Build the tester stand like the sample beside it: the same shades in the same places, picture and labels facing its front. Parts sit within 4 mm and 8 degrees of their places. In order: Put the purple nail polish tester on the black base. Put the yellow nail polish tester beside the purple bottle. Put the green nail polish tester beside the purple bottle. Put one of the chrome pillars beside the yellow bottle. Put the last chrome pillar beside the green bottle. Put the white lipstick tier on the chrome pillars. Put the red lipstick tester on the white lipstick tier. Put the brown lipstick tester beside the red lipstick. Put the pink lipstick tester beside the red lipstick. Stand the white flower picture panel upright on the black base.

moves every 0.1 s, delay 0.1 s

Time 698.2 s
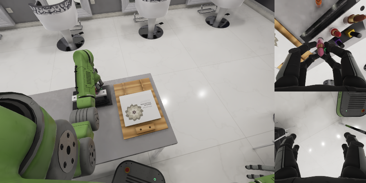C555 R642670255500600500404500527126t518426647i518574647m482574647r482426647e568623237 L432674375499600502410498543016t518516646i518484646m482494646r482505646e447625299 E516556

L499512499
L499511499
L500507499
L500502499
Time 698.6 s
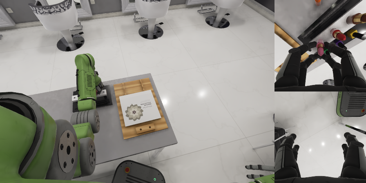C555 R642670255500600500404500527126t518426647i518574647m482574647r482426647e568623237 L431679375499600502410498543016t518516646i518484646m482494646r482505646e447626298 E516556

hold
hold
Lt500496498i500507498m500506497r500494497
Lt500499500i500501500m500501500r500499500
Lt500501500i500499500m500499500r500501500
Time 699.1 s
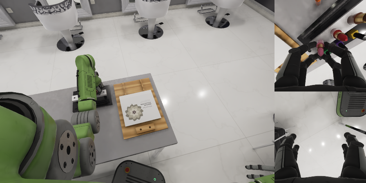C555 R642670255500600500404500527126t518426647i518574647m482574647r482426647e568623237 L432679375499600502410498543017t518516646i518484646m482494646r482505646e447626299 E516556

Lt500501500i500498500m500498500r500502500
Lt500502500i500498500m500498500r500502500
Lt500503500i500497500m500497500r500503500
Lt500508500i500491500m500487500r500513500
Li500493500m500486500r500515500
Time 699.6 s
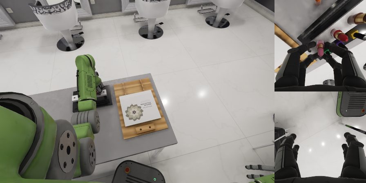C555 R642670255500600500404500527126t518426647i518574647m482574647r482426647e568623237 L432679375499600502410498543026t518521647i518479646m482488646r482511646e447626298 E516556

Lt500503500i500496500r500513500
Li500500501m500493501
L499496499i500501500
L499489500
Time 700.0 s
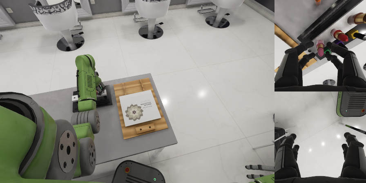C555 R642670255500600500404500527126t518426647i518574647m482574647r482426647e568623237 L432678375499600502410498543033t518524647i518475647m482477647r482523646e447626299 E516556

L504484504500498500500i500501500
L511484513500495500500
L520490523499492500500
L529498533499488500500
